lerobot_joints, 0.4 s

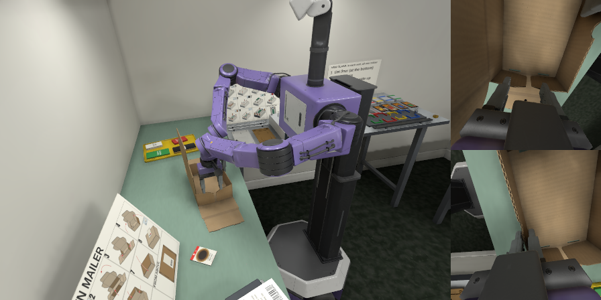R joints 108 27 53 108 -63 -68 -4, 441 -90 856, 0 0 -100, 100 10 0, 14. L joints 93 26 74 92 -62 -89 7, 508 69 883, 1 0 -100, -99 -11 -1, 63. Torso joints 754. Base. Camera 554 898 1555, -12 -85 -51, -98 18 -7
{"right_j1.pos": 108.2, "right_j2.pos": 26.8, "right_j3.pos": 52.6, "right_j4.pos": 107.8, "right_j5.pos": -62.9, "right_j6.pos": -68.3, "right_j7.pos": -3.6, "right_grip.pos": 15, "left_j1.pos": 92.8, "left_j2.pos": 26.2, "left_j3.pos": 74.0, "left_j4.pos": 91.8, "left_j5.pos": -62.2, "left_j6.pos": -89.4, "left_j7.pos": 7.5, "left_grip.pos": 67, "t1.pos": 754.5, "forward.pos": 0.0, "left.pos": 0.0, "turn_left.pos": 0.0}

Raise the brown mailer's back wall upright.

{"right_j1.pos": 109.3, "right_j2.pos": 26.9, "right_j3.pos": 53.0, "right_j4.pos": 107.9, "right_j5.pos": -61.0, "right_j6.pos": -69.3, "right_j7.pos": -3.5, "right_grip.pos": 15, "left_j1.pos": 91.9, "left_j2.pos": 25.8, "left_j3.pos": 74.0, "left_j4.pos": 90.1, "left_j5.pos": -61.6, "left_j6.pos": -89.4, "left_j7.pos": 6.1, "left_grip.pos": 67, "t1.pos": 754.5, "forward.pos": 0.0, "left.pos": 0.0, "turn_left.pos": 0.0}
